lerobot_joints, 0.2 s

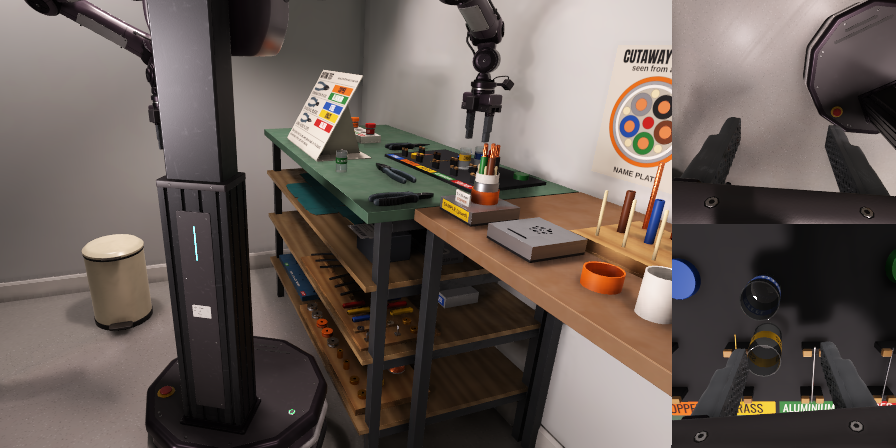R joints 82 85 -104 69 -70 7 127, 365 -631 960, 0 0 -100, -78 -62 0, 56. L joints 63 81 -107 134 -57 -32 104, 231 277 905, 0 0 -100, -50 -87 0, 66. Torso joints 851. Base. Camera -1044 -481 1187, 92 17 -35, 19 -98 2
{"right_j1.pos": 82.2, "right_j2.pos": 84.9, "right_j3.pos": -103.8, "right_j4.pos": 68.8, "right_j5.pos": -69.6, "right_j6.pos": 7.0, "right_j7.pos": 126.7, "right_grip.pos": 51, "left_j1.pos": 63.2, "left_j2.pos": 81.2, "left_j3.pos": -107.5, "left_j4.pos": 133.7, "left_j5.pos": -57.4, "left_j6.pos": -32.1, "left_j7.pos": 103.5, "left_grip.pos": 60, "t1.pos": 851.5, "forward.pos": 0.0, "left.pos": 0.0, "turn_left.pos": 0.0}

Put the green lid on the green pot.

{"right_j1.pos": 80.3, "right_j2.pos": 87.3, "right_j3.pos": -103.7, "right_j4.pos": 63.2, "right_j5.pos": -68.3, "right_j6.pos": 9.9, "right_j7.pos": 122.4, "right_grip.pos": 51, "left_j1.pos": 63.2, "left_j2.pos": 81.2, "left_j3.pos": -107.5, "left_j4.pos": 133.7, "left_j5.pos": -57.4, "left_j6.pos": -32.1, "left_j7.pos": 103.5, "left_grip.pos": 60, "t1.pos": 851.5, "forward.pos": 0.0, "left.pos": 0.0, "turn_left.pos": 0.0}
